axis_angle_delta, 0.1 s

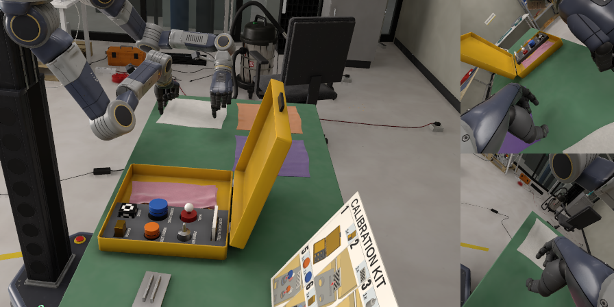R 294 207 101, 0 3 -100, -1 100 3, 29, tips 15 16 124, 15 77 125, 7 44 74, -10 40 66, -22 39 59. L 483 208 103, 0 -2 -100, -2 100 -2, 29, tips 15 -16 124, 15 -77 125, 6 -43 74, -10 -40 66, -22 -39 59. Base. Camera 634 -1235 771, -5 86 -50, 99 9 6

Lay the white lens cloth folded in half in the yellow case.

right position: 0.0 0.1 0.0; rotation: -1.00 -0.09 0.02 0.1; gripper: 3.0; thumb: 0.0 0.0 0.0; index: 0.0 -0.1 0.0; ring: 0.0 0.0 0.0; little: 0.1 0.1 -0.1
left position: 0.0 0.1 0.0; rotation: -0.99 -0.14 -0.09 0.1; gripper: 2.9; thumb: 0.0 0.0 0.0; index: 0.0 0.1 0.0; middle: 0.0 0.0 0.0; ring: 0.0 0.0 0.0; little: 0.1 0.0 -0.1
base: -0.4 5.2 0.0
